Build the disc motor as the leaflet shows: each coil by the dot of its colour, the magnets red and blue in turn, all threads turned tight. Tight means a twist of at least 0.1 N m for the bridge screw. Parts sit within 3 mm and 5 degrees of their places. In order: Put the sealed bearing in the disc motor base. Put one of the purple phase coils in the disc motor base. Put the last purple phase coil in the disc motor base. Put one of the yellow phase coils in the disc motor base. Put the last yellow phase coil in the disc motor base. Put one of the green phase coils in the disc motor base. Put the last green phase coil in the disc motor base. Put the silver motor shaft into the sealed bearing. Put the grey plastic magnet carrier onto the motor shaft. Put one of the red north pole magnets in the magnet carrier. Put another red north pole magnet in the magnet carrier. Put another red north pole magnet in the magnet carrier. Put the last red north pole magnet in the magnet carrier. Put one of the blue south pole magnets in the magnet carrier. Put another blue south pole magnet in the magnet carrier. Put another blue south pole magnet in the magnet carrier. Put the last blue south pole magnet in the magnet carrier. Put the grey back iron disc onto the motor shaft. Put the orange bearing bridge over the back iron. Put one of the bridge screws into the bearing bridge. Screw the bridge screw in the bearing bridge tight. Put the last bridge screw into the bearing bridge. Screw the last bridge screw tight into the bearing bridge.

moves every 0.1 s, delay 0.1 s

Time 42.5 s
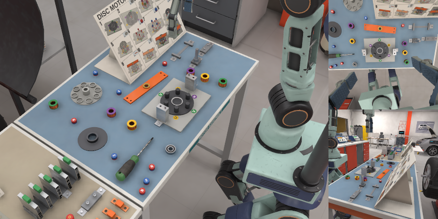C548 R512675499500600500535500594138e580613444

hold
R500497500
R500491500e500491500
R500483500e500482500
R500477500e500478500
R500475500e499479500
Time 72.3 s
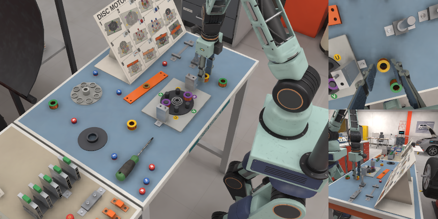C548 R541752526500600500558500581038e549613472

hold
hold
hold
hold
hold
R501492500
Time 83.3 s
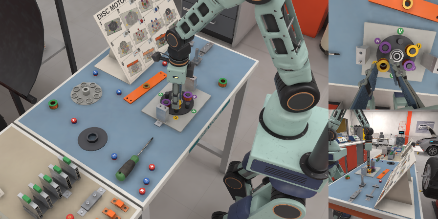C548 R512743481500600500521500598033e553604444

R500505500
R500505500
R500505500
R500505500
R500505500
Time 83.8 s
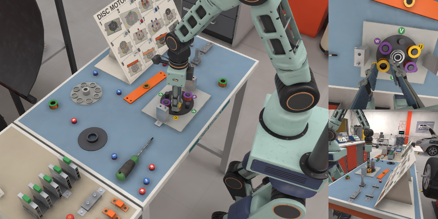C548 R512745481500600500521500598033e551605445

R500505500
R500505500
R500505500
R500504500
R500504500
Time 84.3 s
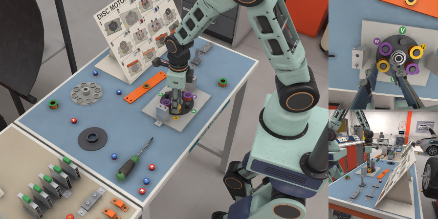C548 R512748481500600500521500598033e548607445

R500504500
hold
R500500500
hold
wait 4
R500500500500500500512
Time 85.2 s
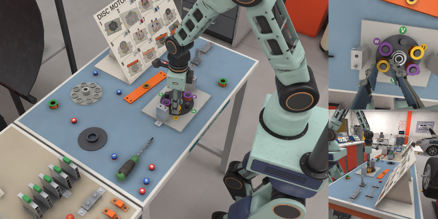C548 R512749481500600500521500598033e548607446

hold
hold
hold
R501497500
R502489502500501500500
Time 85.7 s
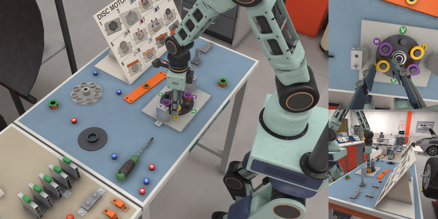C548 R512749481500600500521500598045e548607446

R506484505500506500500
R513486512500514500500
R522491518500522500500
R530494525500527500500
R535496529500530500500
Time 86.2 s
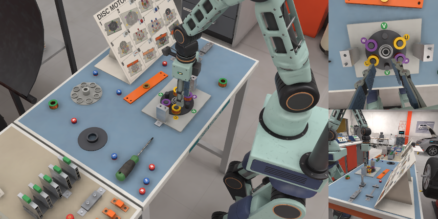C548 R519743487500600500545500590045e554604446

R538498531500531499500
R539499532500530499500
R539499533500530499500
R540500533501531499500
R539502532501531499500
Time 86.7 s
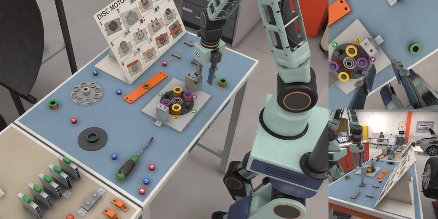C548 R540741504500600499587501550045e558603452

R537503530500529500500e492507517
R532504527500525500500e491508516
R524506521501520499500e492508516
R515509513501511499500e493507514
R508510507501504499500
